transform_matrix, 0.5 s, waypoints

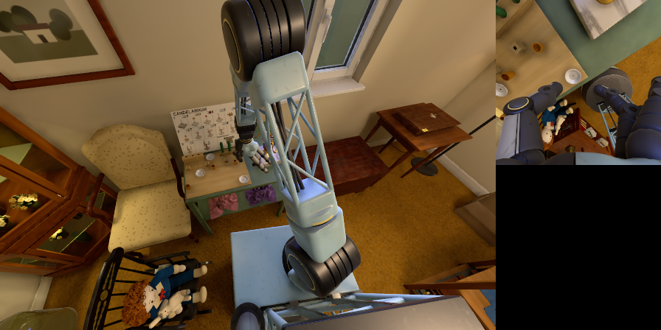R 596 122 951, 0 -4 -100, -50 -87 3, 57, tips 0 -41 176, 30 124 157, 0 39 178, -30 122 159. Base. Head -7 54. Camera 12 194 1741, 58 -7 -81, -13 -99 0
matrix: 0.866 -0.499 -0.003 0.596 -0.499 -0.866 -0.038 0.122 0.016 0.034 -0.999 0.951; gripper: 0.057; thumb: 0.000 -0.041 0.176; index: 0.030 0.124 0.157; middle: 0.000 0.039 0.178; ring: -0.030 0.122 0.159
base: 0.000 0.000 0.000
head: -0.128 0.951

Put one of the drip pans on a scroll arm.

matrix: 0.902 -0.432 -0.013 0.573 -0.432 -0.902 -0.024 0.146 -0.001 0.027 -1.000 0.853; thumb: 0.000 -0.042 0.176; middle: 0.000 0.038 0.178; ring: -0.030 0.125 0.156
